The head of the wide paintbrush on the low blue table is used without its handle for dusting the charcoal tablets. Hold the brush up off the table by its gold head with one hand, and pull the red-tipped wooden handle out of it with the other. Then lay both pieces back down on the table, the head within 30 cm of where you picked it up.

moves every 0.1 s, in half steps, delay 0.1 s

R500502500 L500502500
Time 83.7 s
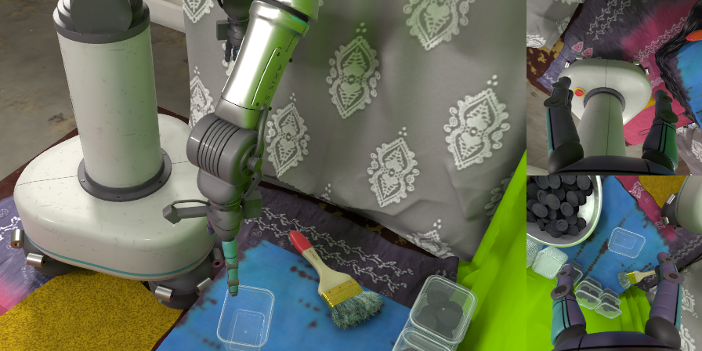C542 R493634367500600500475500597083t500450596i508549597m492549597e506548398 L493635478500600500526500403083t500550596i508451597m492451597e490562523

R500506500 L500506500
R500516500e501508503 L500516500e499508502
R500522500e501514504 L500520500e499514502
R500516500e501508504 L500514500
hold
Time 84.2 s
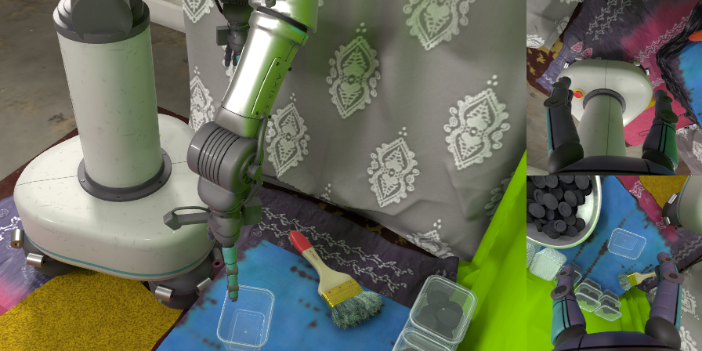C542 R493637367500600500475500597083t500450596i508549597m492549597e506551398 L493638478500600500525500403083t500550596i508451597m492451597e490564523

hold
hold
R499504502500502500500
R507512511500508500500t500504500i500496500m500496500
R516520522499516497500t500507500i500493500m500493500
R523530533499524497500t500510500i500490500m500490500
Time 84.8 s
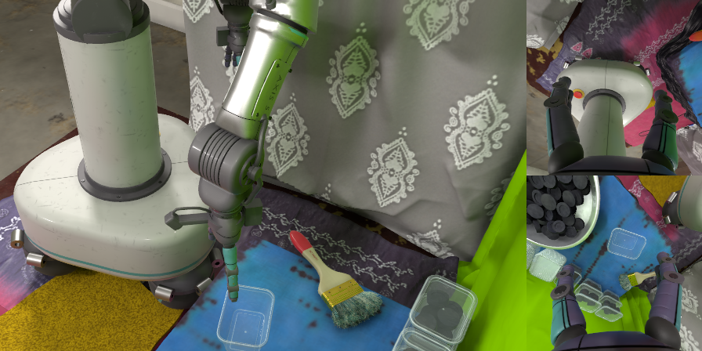C542 R494638369500600500479500598083t500452596i508547597m492547597e507552399 L493638477500600500526500403083t500550596i508451597m492451597e490565523

R529538541499530497500t500511500i500490500m500490500
R539548555497538495500t500509500i500489500m500489500
R547558563498546493500t500507500i500489500m500489500
R550562568498550493500t500505500i500496500m500496500
R551562569497552495500t500505500i500496500m500496500
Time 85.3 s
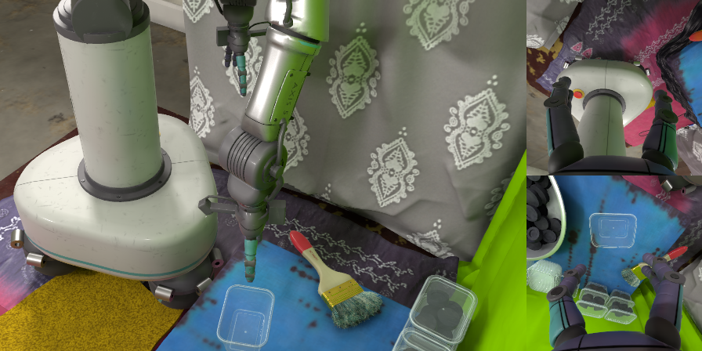C542 R503649381504600497510502599056t500465596i508533597m492533597e510557403 L493638478500600500526500403083t500550596i508451597m492451597e490565523

R551562569499552496500t500502500i500499500m500499500
R550562568498550493500t500506500i500491499m500491499
R549562570498550493500t500498500i500499500m500499500
R551562571497550495500t500500499i500499500m500499500
R551560569497550495500t500503500i500498500m500498500
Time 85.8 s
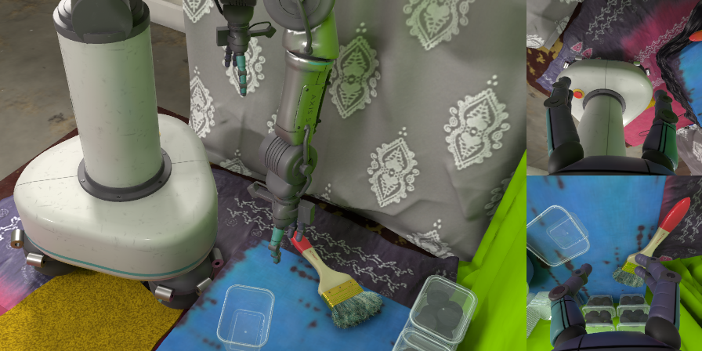C542 R517666401507600493556502583044t500470597i508526597m492526597e512570415 L493638478500600500526500403083t500550596i508451597m492451597e490565523

R548560566498550493500t500503500i500501500m500501500
R541560555499542496500t500502500
R533556542499530496500
R518542523499516496500
R506530506
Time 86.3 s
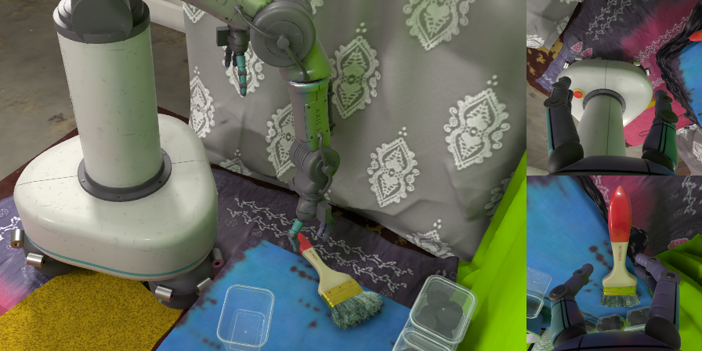C542 R529683417507599488586500551045t500472596i508528597m492528597e506590425 L493638478500600500526500403083t500550596i508451597m492451597e490565523

R504518501500500500500
R503508499
hold
hold
hold
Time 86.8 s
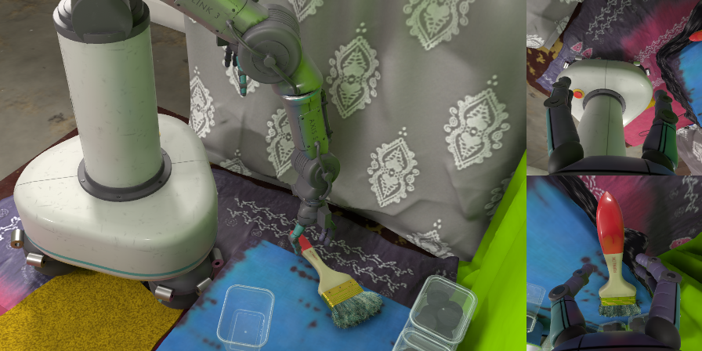C542 R529686418507599488586500550045t500472596i508528597m492528597e505593424 L493638478500600500526500403083t500550596i508451597m492451597e490565523

hold
R502504501
R503506499
R503506499
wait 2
R500514500t500503500i500497500m500497500
R500524500t500507499i500495499m500495499
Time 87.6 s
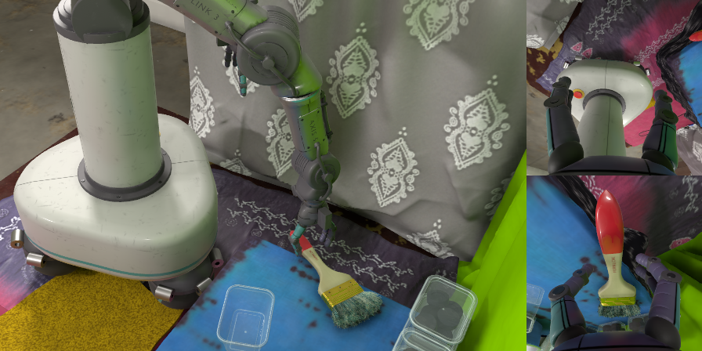C542 R529686418507599488586500550045t500472596i508528597m492528597e504595424 L493638478500600500526500403083t500550596i508451597m492451597e490565523

R500528500t500501500i500499500m500499500
R501526498t500504500i500497500m500497500
R501518498t500499500i500501500m500501500
Rt500499500
hold
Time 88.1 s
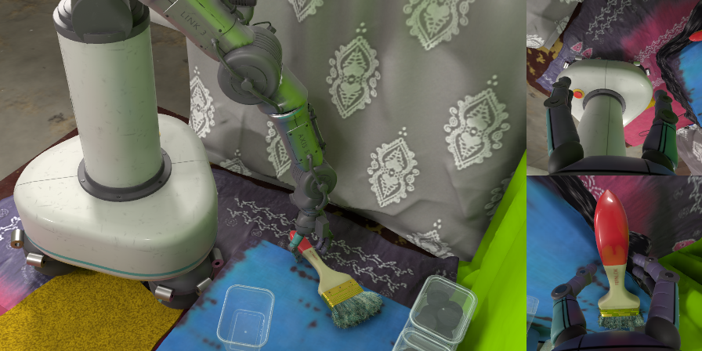C542 R529691417507599488586500550037t500476596i508524597m492524597e498601423 L493638477500600500526500403083t500550596i508451597m492451597e490565523

hold
hold
Ri500499500m500499500
R504506501
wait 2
R503506499
hold
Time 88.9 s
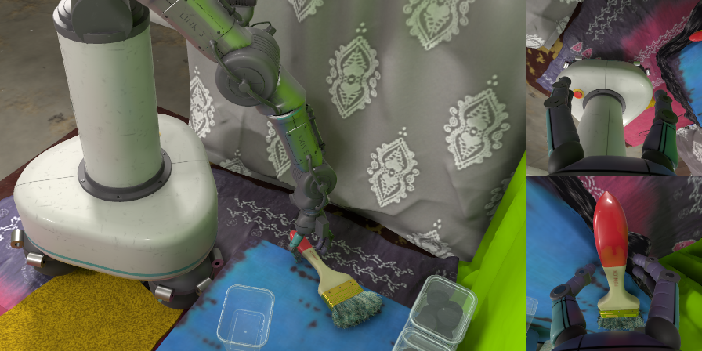C542 R529691418507599488586500550039t500474596i508525597m492525597e498602423 L493638478500600500526500403083t500550596i508451597m492451597e490565523

hold
Rt500503500i500497500m500497500
Rt500505500i500495500m500495500
Ri500495500m500495500
Rt500505500i500495500m500495500
Rt500505500i500495500m500495500
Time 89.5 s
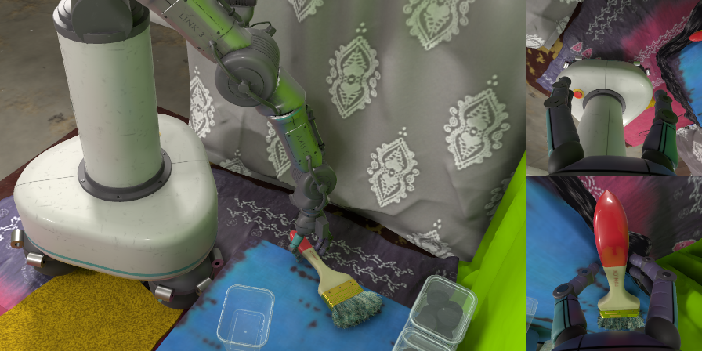C542 R529691417507599488586500550031t500478596i508521597m492521597e498602423 L493638478500600500526500403083t500550596i508451597m492451597e490565523

Rt500505500i500495500m500495500
Rt500505500i500495500m500495500
Rt500505500i500495500m500495500
Rt500505500i500497500m500495500
Rt500500499i500500499m500497500
Rt500506498i500496499m500497499
Rt500511496i500492497m500493497
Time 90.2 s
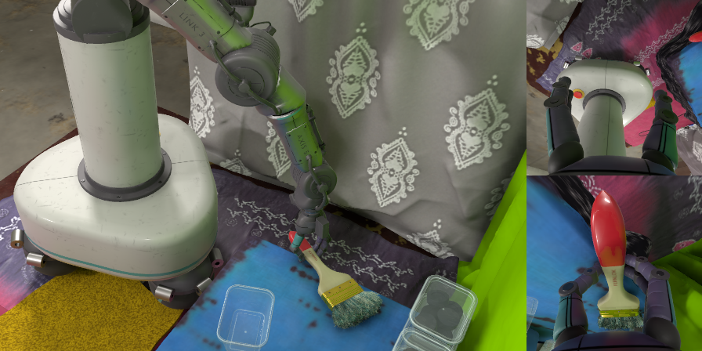C542 R529691417507599488586500550020t500483596i508515597m492514597e498602423 L493638478500600500526500403083t500550596i508451597m492451597e490565523

Rt500514495i500489497m500491496
hold
R499506502m500491497
R492504504
R483504507
R468504509
R455504511
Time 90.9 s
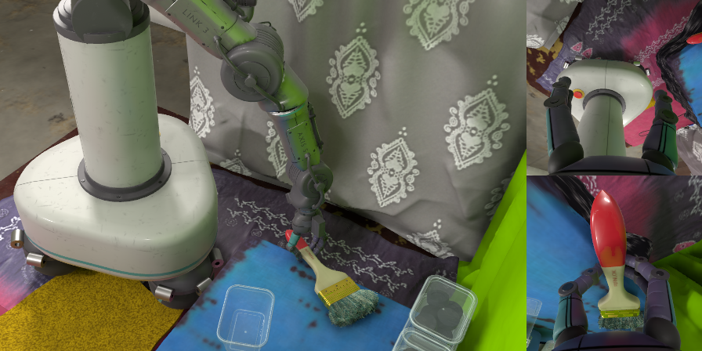C542 R525691419507599488586500551018t500485596i508514597m492514596e501598425 L493638478500600500526500403083t500550596i508451597m492451597e490565523

R447504515
R447502515
R450502511
R462502507
R477504505
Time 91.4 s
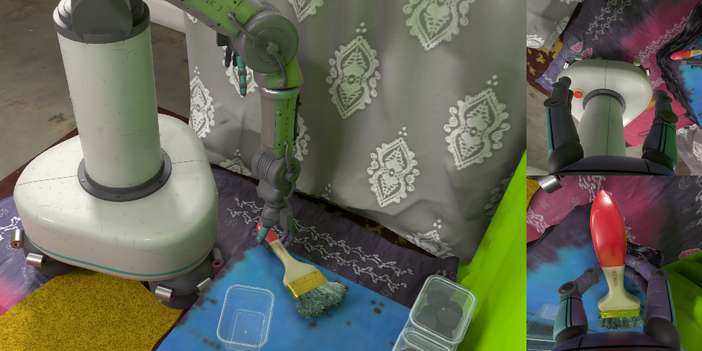C542 R512691422507599488586500550018t500485596i508514597m492514596e502595434 L493638478500600500526500403083t500550596i508451597m492451597e490565523

R488504505
hold
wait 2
Rt500506498i500495499m500495499
R498502499t500499500i500499500m500499500
Ri500501500m500501500
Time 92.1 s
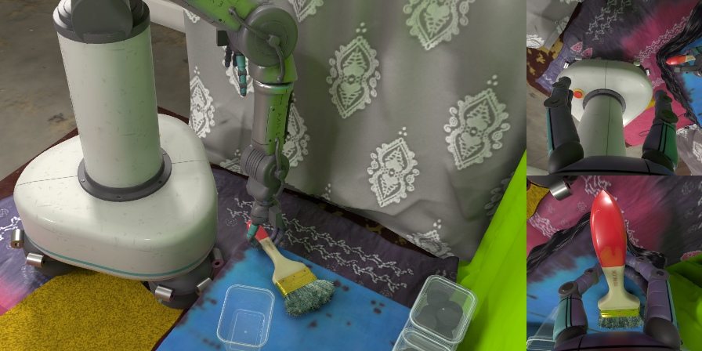C542 R509691422507599488586500550019t500484596i508515597m492514597e502595437 L493638478500600500526500403083t500550596i508451597m492451597e490565523

R502502501
R502492501t500500499i500501500m500501500
R503482499t500499500i500502500m500501500
R512472483504500501500t500495500i500505500m500505500
R520468464507500504500t500492500i500508500m500509500
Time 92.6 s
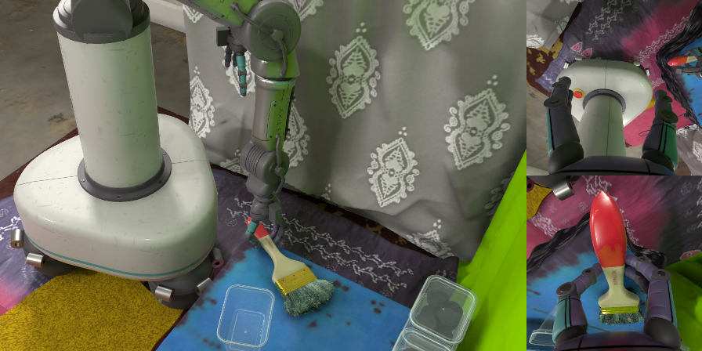C542 R509689422507599488586500550022t500482596i508516597m492515597e503593438 L493638478500600500526500403083t500550596i508451597m492451597e490565523

R530480451509500505500t500489500i500511500m500512500
R538494439510498507500t500488500i500512500m500513500
R540500435512498508500t500488500i500512500m500513500
R539500437511498506500t500488500i500512500m500512500
R532502453t500488500i500512500m500512500
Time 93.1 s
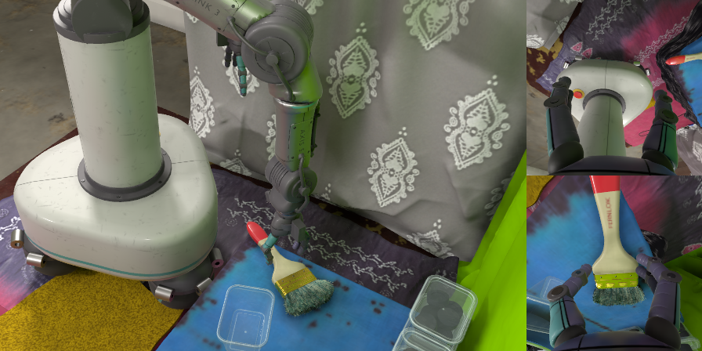C542 R518683407501600498586501551054t500467596i508532597m492532597e504588406 L493638477500600500526500403083t500550596i508451597m492451597e490565523

R517506472504500501500t500488500i500512500m500512500
R508508488t500491500i500512499m500512499
Rt500492500
hold
Ri500502500m500502500
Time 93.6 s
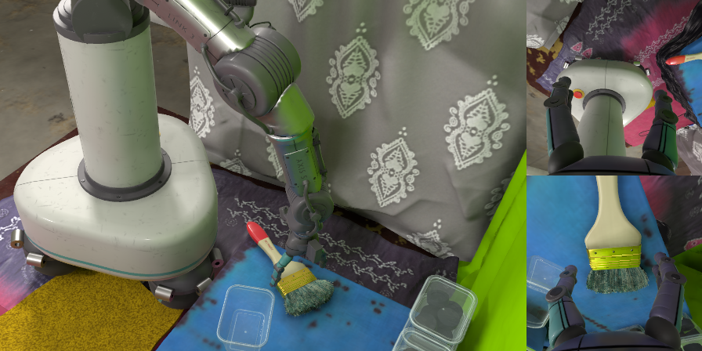C542 R522684401500600500586500552083t500452596i508547597m492547597e500591402 L493638477500600500526500403083t500550596i508451597m492451597e490565523

hold
hold
hold
R500502500
hold
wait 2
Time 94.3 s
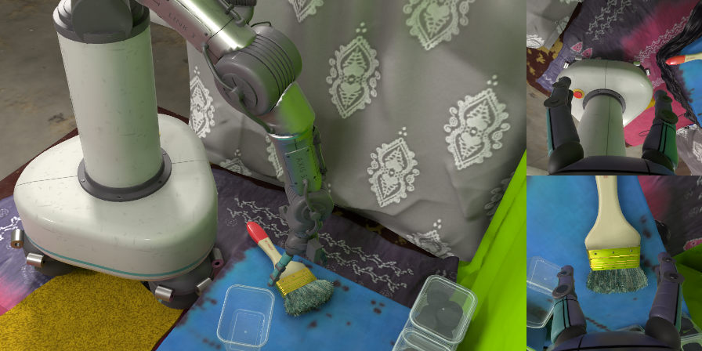C542 R522684402500600500586500552083t500449596i508550597m492550597e501590402 L493638477500600500526500403083t500550596i508451597m492451597e490565523

R501512498t500503500i500499500m500499500 Lt500496500i500504500m500504500
R501520496t500508502i500494502m500494502 Lt500493500i500507500m500507500
R503526497t500501500i500499500m500499500 Lt500490500i500510500m500510500
R503532499t500503501i500496501m500496501 Lt500489500i500510500m500510500
R502530501t500510502i500491502m500491502 Lt500491500i500511500m500511500
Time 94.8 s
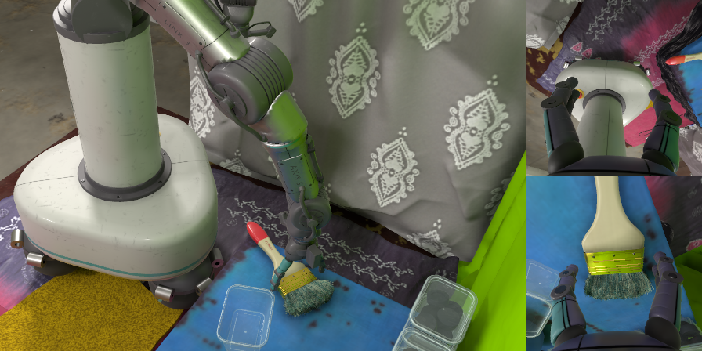C542 R522687401500600500586500552081t500454597i508547598m492547598e498595403 L493638478500600500526500403071t500542596i508459597m492459597e490565523

R500522500t500500499i500501500m500501500 Lt500493500i500511500m500511500
R501514498t500505501i500496501m500496501 Lt500494500i500510500m500510500
Rt500493498i500505498m500505498 Lt500495500i500504500m500504500
Lt500494500i500504500m500504500
Lt500501500i500504500m500504500
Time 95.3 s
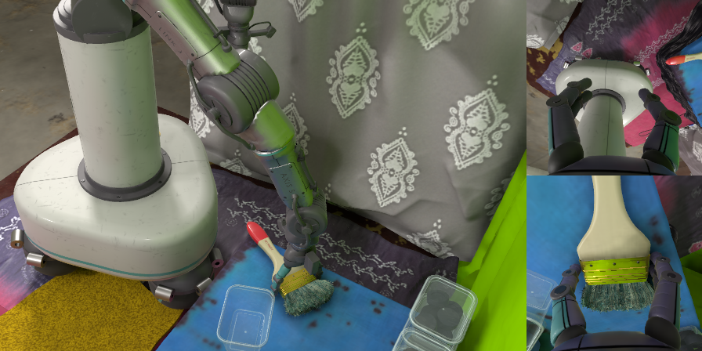C542 R521691401500600500586500552079t500455597i508545598m492545598e494601407 L493638477500600500526500403048t500531596i508472597m492472597e490565523

Lt500488499i500514498m500514498
Lt500501500i500501500m500501500
R503506499 L500504500t500498500
R503506497 Lt500500499i500496501m500496501
L500504500t500499500i500497500m500497500
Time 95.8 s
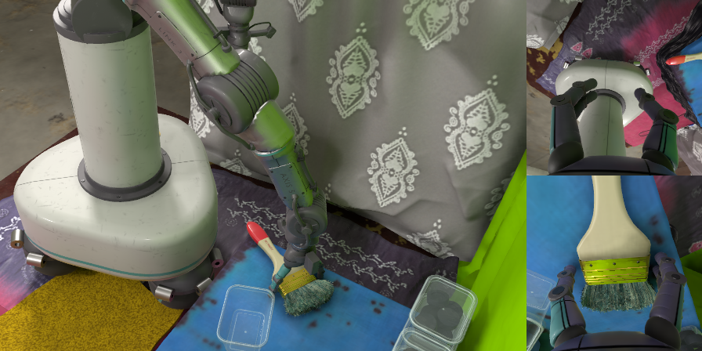C542 R521691401500600500586500552083t500452596i508547597m492547597e494601407 L493638478500600500526500403040t500528596i508476597m492476597e490565523

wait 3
Rt500503500i500497500m500497500
Rt500507500i500493500m500493500
Rt500509500i500490500m500490500
Rt500511500i500489500m500489500
Rt500509500i500489500m500489500
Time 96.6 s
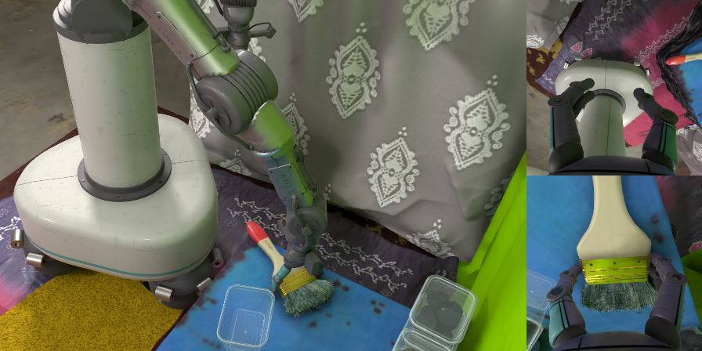C542 R522691401500600500586500552068t500460597i508539597m492539597e494601407 L493639478500600500526500403041t500527596i508474597m492474597e490565523

Rt500504500i500499500m500499500
Rt500512502i500490501m500489501
Rt500529498i500478499m500478499
Rt500539492i500468495m500468495
hold
R504500501t500540488i500467493m500467493 L499502496496502501500
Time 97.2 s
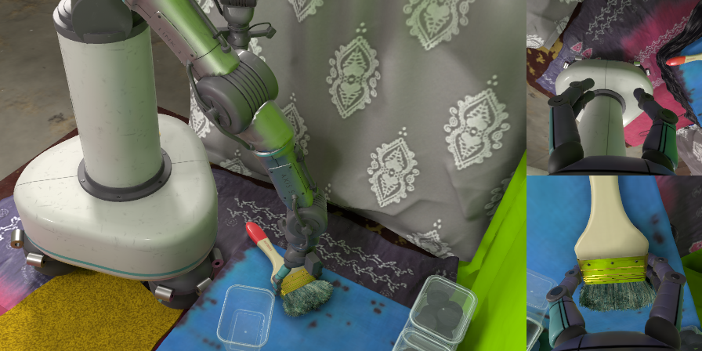C542 R522691401500600500586500552062t500462597i508536597m492536597e494601407 L493639478500600500526500403041t500527596i508474597m492474597e490565523

R504492501 L500502485487504500500
R503476499501498498500 L501504471475508498500
R500456500503498497500t500539489 L501506456463514499500
R492438506514494496500 L502506442450520499500
R482424515530488493500 L502506427438524497500
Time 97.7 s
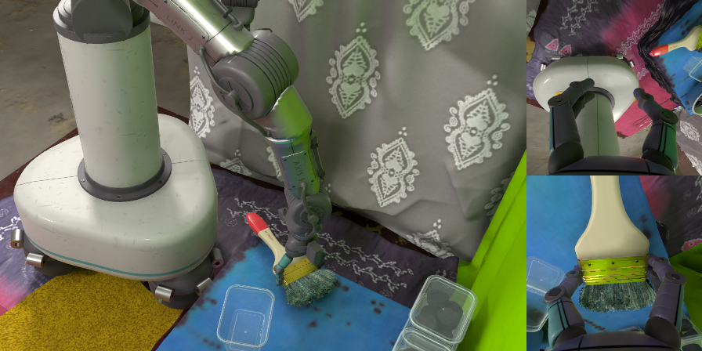C542 R522683402502600502585497553062t500463596i508536597m492536597e500591402 L493639469499597477517477404041t500527596i508474597m492474597e489568525

R479422525538484491500 L502508423434524498500
R480426529539482489500 L501508425435524498500
R481430526537482489500 L504508430440522498500
R484436522535484490500 L506508437446520497500
R488448519528486490500 L504508447455518496500
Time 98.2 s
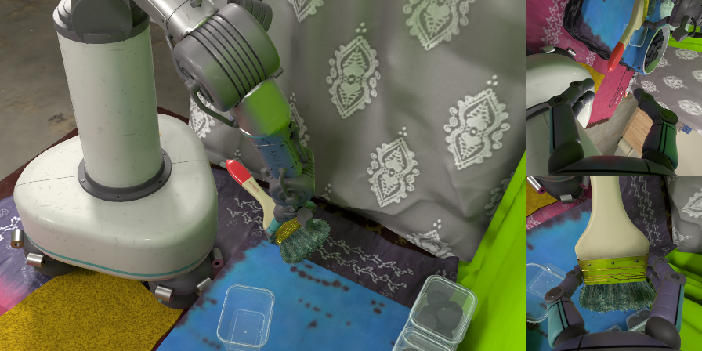C542 R516661408508593537574470560062t500463596i508536597m492536597e492574381 L494640448490568427498427432041t500527596i508474597m492474597e484584527

R492464512519490493500 L501506463465512497500
R494480504511494497500 L501504477477508499500
R497494501 L502502488
L499502496
R500504500
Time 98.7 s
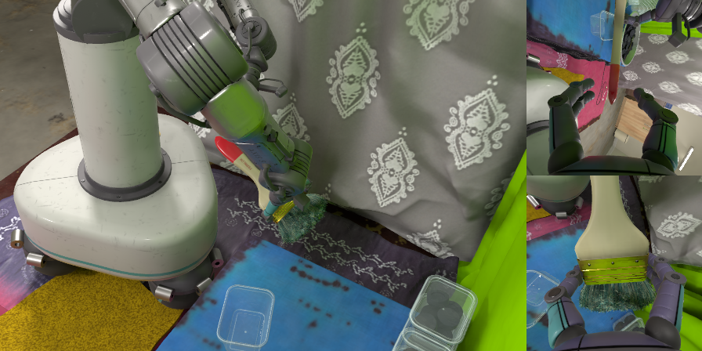C542 R515653411509587549569459560062t500463596i508536597m492536597e484571375 L494640440484550415492413451041t500527596i508474597m492474597e476600522

hold
L501504498t500498500i500502500m500502500
L499510491499500497500t500495500i500505500m500505500
L498516480
L495522469501500498500t500498500i500501500m500501500
L493526464t500489497i500508498m500508498
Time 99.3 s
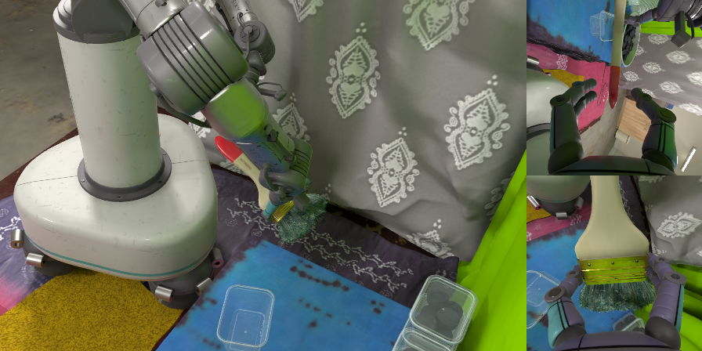C542 R515653411509587549569460560062t500463596i508536597m492536597e484571375 L494642438485550415491413451034t500523597i508477597m492477597e475601519

L495522471t500498500i500502500m500502500
L498514480
L499508491
Lt500502500
hold
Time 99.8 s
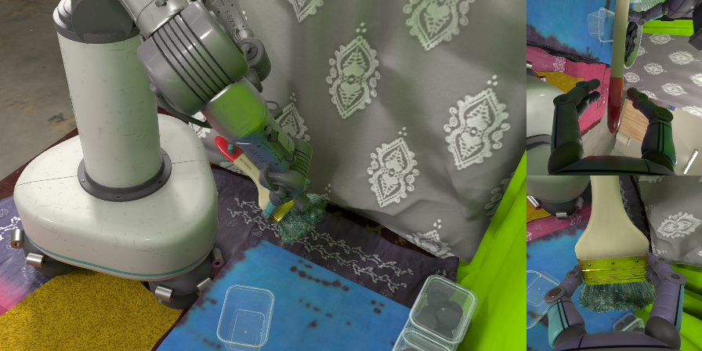C542 R515653411509587549569460560062t500463596i508536597m492536597e484571375 L493646432485550415490414451029t500520596i508480597m492480597e473603512

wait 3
L503504499
hold
hold
Lt500499500i500501500m500501500
Lt500496500i500504500m500504500
Lt500495500i500505500m500505500
Lt500495500i500505500m500505500
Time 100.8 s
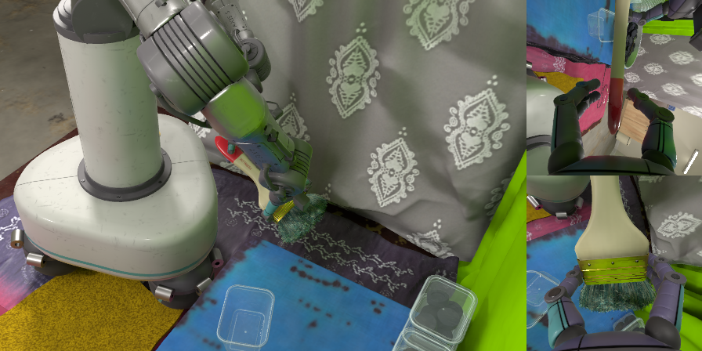C542 R515653411509587549569460560062t500463596i508536597m492536597e484571375 L493646431485550415490414451027t500520596i508481597m492481597e473603511

Lt500495500i500505500m500505500
Lt500495500i500505500m500505500
Lt500495500i500505500m500505500
Lt500495500i500505500m500505500
Lt500495500i500505500m500505500
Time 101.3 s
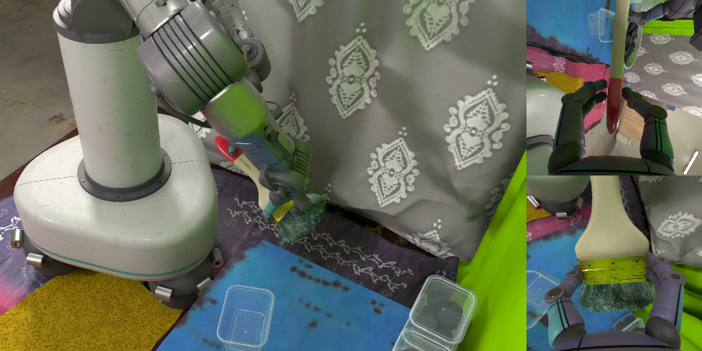C542 R515653411509587549569460560062t500463596i508536597m492536597e484571375 L493646431485550415490414451013t500512596i508488597m492488597e473603511

Lt500498499i500502499m500502499
Lt500484491i500512494m500512494
Lt500473481i500521488m500521488
Lt500469474i500526483m500526483
L499502502t500471475i500525484m500525484
L496500505t500471476
R501504498501500498500 L491498510t500472477
L485498514i500526484m500526484
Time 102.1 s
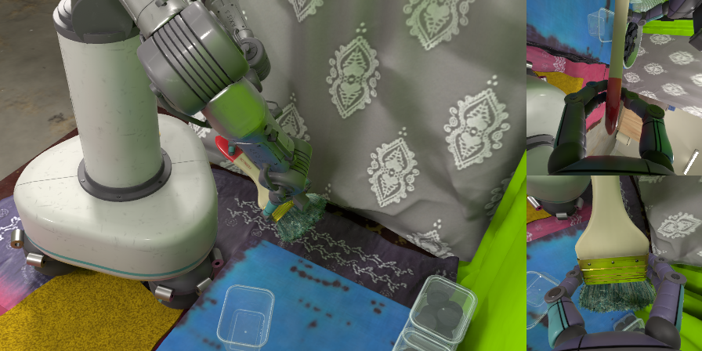C542 R514653412508587549569460560062t500463596i508536597m492536597e484571375 L492646432486550415490414451007t500509595i508491596m492491596e473603513

L479496519
L479494520
L482494517
L486496512
L492500506
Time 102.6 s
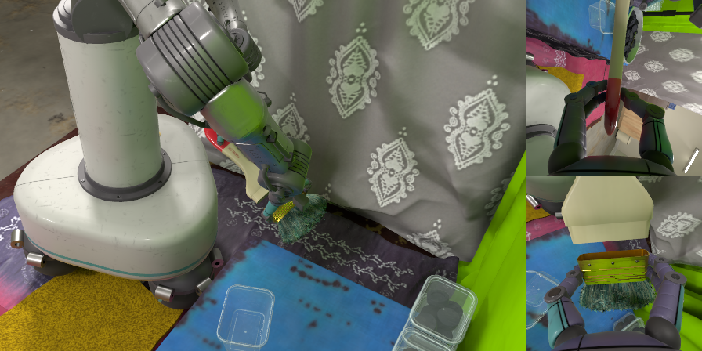C542 R515653411509587549569459560062t500463596i508536597m492536597e484571375 L487644437485550415490414451007t500509595i508490596m492491596e474602521

hold
hold
R509506492 L493500508
R516514484497500501500 L484496516
R516540484484500505500 L481496519
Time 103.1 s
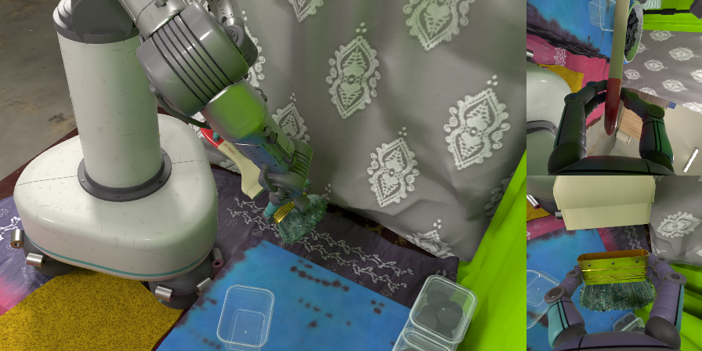C542 R516654410509587549569459560062t500463596i508536597m492536597e485572376 L485643438485550415490414451007t500509595i508490596m492491596e474601524

R515568486468502507500 L482496517
R515588486455502509500e564532562 L490498512
R514598483449502509500e574542591 L497502503
R516598484449500507500
R517590487456500507500
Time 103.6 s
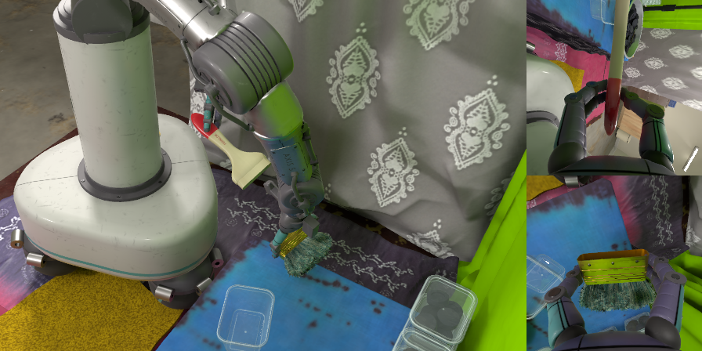C542 R519673406503598519572485568062t500463596i508536597m492536597e498580390 L482642441485550415490414451007t500509595i508490596m492491596e475600527

R513572494473500504500
R506552500
R503538499
R501528498
R501516498
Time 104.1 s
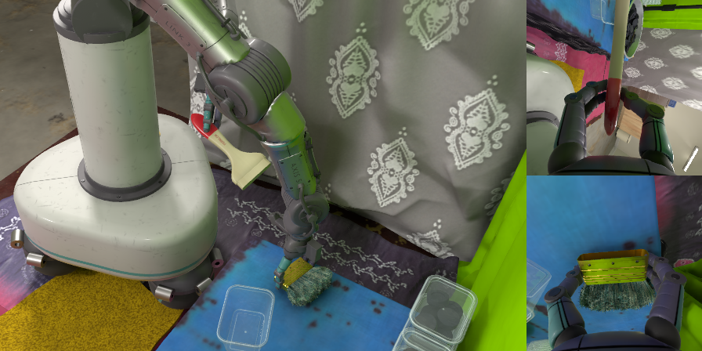C542 R521690404500600498572501570062t500463596i508536597m492536597e496599407 L482642441485550415490414451007t500509595i508490596m492491596e475600527

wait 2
Rt500532495i500474497m500474497
R503504499t500511500i500491500m500491500
Rt500499500i500500501m500501500
Ri500501500
hold
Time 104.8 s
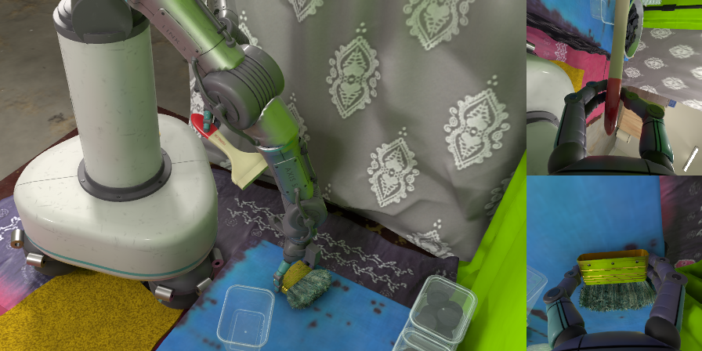C542 R521691404500600498572501570066t500461596i508538597m492538597e496599407 L482642441485550415490414451007t500509595i508490596m492491596e475600527

R503502499t500499500i500501500m500501500 Lt500473478i500526483m500526483
R503496499t500498500i500502500m500502500
R503486499t500493499i500506500m500507500
R502464501t500492500i500508500m500508500
R500444500t500495500i500506500m500506500
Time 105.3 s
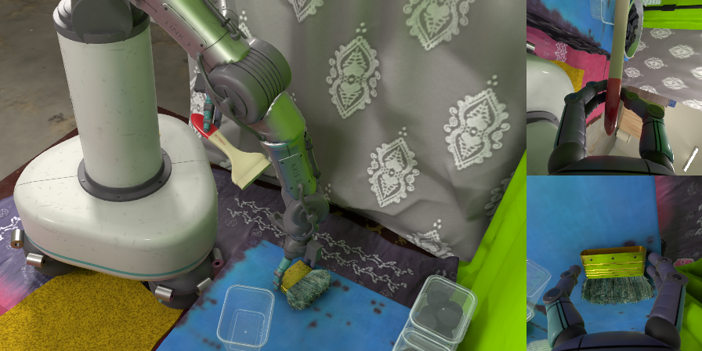C542 R521688404500600498572501570074t500456595i508542597m492542597e498596406 L482642441485550415490414451007t500509595i508491596m492491596e475600527

R495426503504500499500i500502500m500501500
R488414505511500497500t500501500
R474412510521502494500m500499500
R462416519530502493500
R454420525536500493500
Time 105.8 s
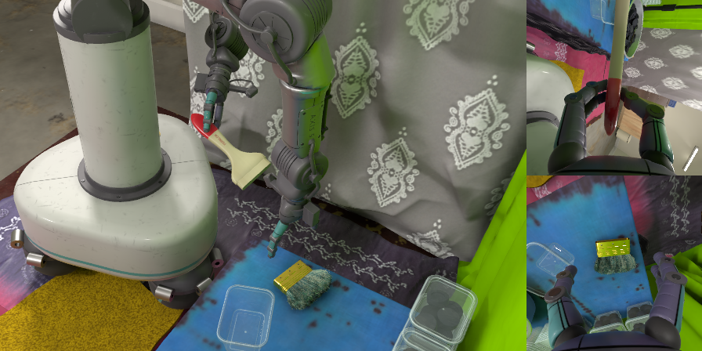C542 R517665406504599510572490569080t500454596i508546597m492545597e508571401 L482642441485550415490414451007t500509595i508491596m492491596e475600527

R452424527538498491500
R453432529537500489500
R455438530535500490500
R453452542530498493500
R449470555520498496500
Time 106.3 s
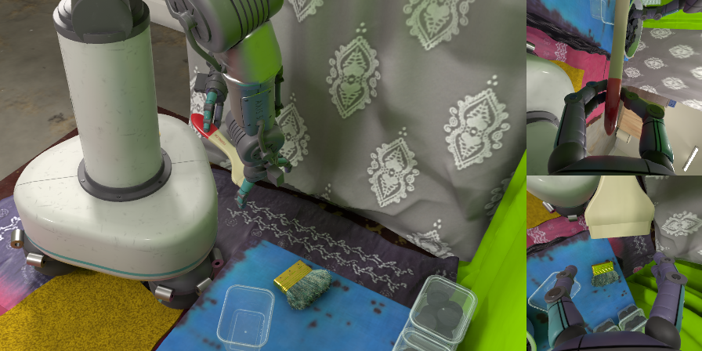C542 R504645414513589543570461560080t500454596i508546597m492545597e492556379 L482642441485550415490414451007t500509595i508491596m492491596e475600527

R451484556509500499500
R454496551
R464502539
R477502526
R489502513
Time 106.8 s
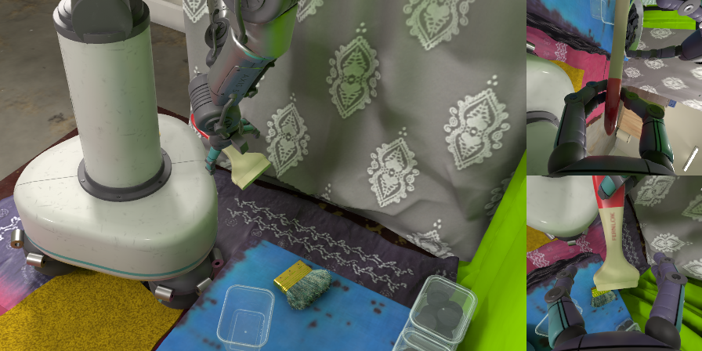C542 R492641427513586548569457558080t500454596i508546597m492545597e502554390 L482642441485550415490414451007t500509595i508491596m492491596e475600527

R496504505
Lt500473480
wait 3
R499502502
R497500501
hold
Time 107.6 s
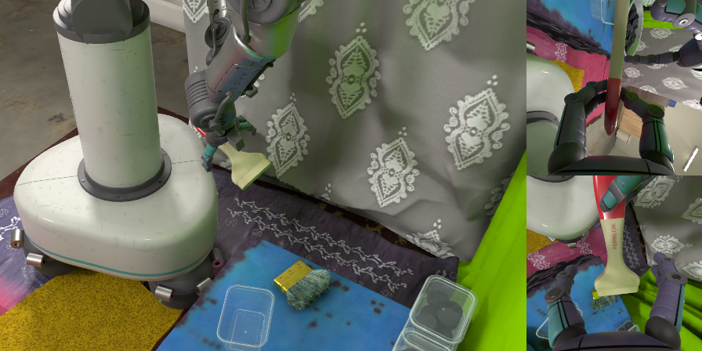C542 R491641429513586548569457558080t500454596i508546597m492545597e503555392 L482642441485550415490414451007t500509595i508491596m492491596e475600527

hold
R499506502t500501501m500499500
R501508504501500498500t500505501i500496500m500496500
R500510506t500508500i500493500m500493500
R499514508503500497500t500511500i500490500m500490500
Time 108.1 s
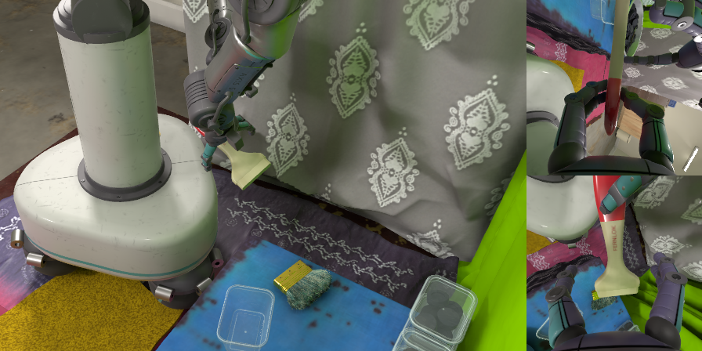C542 R491641429514586549569456558075t500456596i508543597m492543597e504556392 L482642441485550415490414451007t500509595i508491596m492491596e475600527

R501516509t500509500i500489500m500489500
R502516507t500507500i500489500m500488500
R502514507t500506500i500489500m500488500
R500512506t500505500i500489500m500489500
R501508504t500506500i500495500m500495500
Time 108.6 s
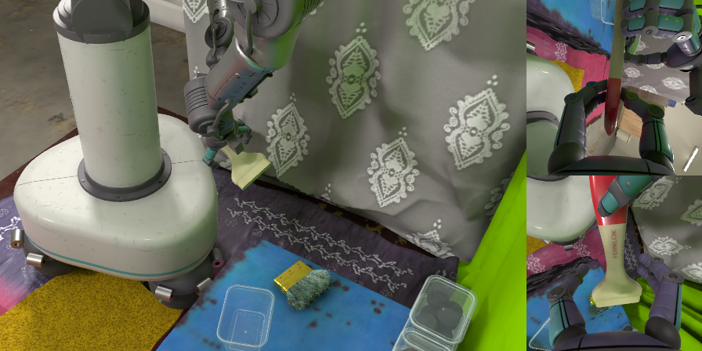C542 R492644431515585550568455557050t500468596i508530597m492528597e504559393 L482642441485550415490414451007t500509595i508491596m492491596e475600527

R501506503t500507500i500495500m500495500
Rt500508500i500496500
Rt500501499i500494499m500494499
R500504500t500513497i500486497m500487497
Rt500502500i500499500m500500499 Li500527482m500526482
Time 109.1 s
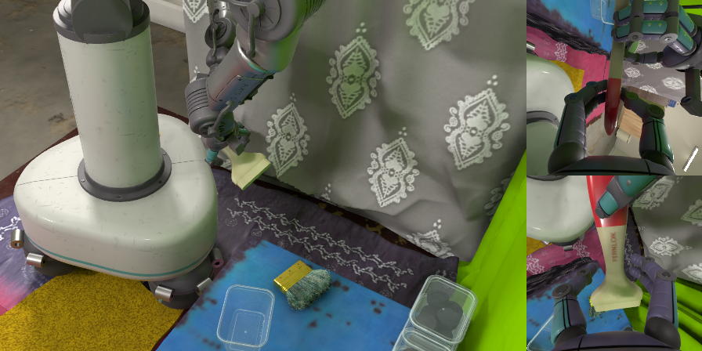C542 R492645432515585550568455557033t500476596i508521597m492520597e505560394 L482642441485550415490414451007t500509595i508491596m492491596e475600527

Rt500506500i500497500m500497500
R500502500t500508498i500495499m500494499
Rt500512496i500491497m500490498
Rt500511497i500491498m500491498
Rt500508498i500494499
